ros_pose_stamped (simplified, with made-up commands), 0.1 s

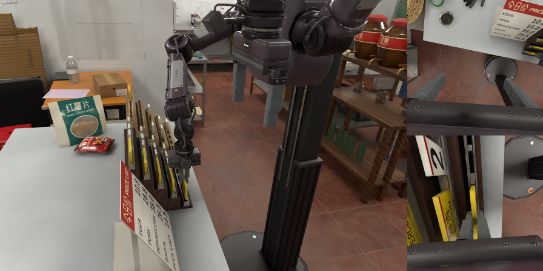R 403 18 86, 0 0 -100, -99 10 0, 7. L 405 454 546, 0 0 -100, 0 -100 0, 110. Base. Camera 664 895 743, -31 -83 -46, -94 34 3
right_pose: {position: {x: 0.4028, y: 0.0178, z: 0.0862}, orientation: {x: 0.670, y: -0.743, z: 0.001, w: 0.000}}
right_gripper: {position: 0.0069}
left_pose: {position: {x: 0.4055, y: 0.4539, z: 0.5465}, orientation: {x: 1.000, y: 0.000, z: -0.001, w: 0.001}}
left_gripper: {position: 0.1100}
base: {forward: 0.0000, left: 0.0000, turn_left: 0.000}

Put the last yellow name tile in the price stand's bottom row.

right_pose: {position: {x: 0.4023, y: 0.0176, z: 0.0864}, orientation: {x: 0.669, y: -0.743, z: 0.001, w: 0.000}}
right_gripper: {position: 0.0000}
left_pose: {position: {x: 0.4054, y: 0.4538, z: 0.5465}, orientation: {x: 1.000, y: 0.000, z: -0.001, w: 0.000}}
base: {forward: 0.0001, left: 0.0001, turn_left: 0.000}
